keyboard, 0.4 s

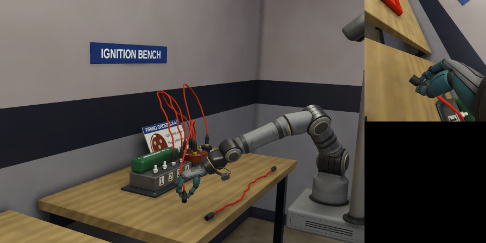R 22 473 1342, -25 96 13, -96 -24 -13, 12, tips 13 26 105, 18 51 106, 3 51 106. Base. Camera 556, 1 16 99, 100 -3 0

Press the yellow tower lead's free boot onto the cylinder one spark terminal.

> a29 r30 w30 i15 q5 j3 x12
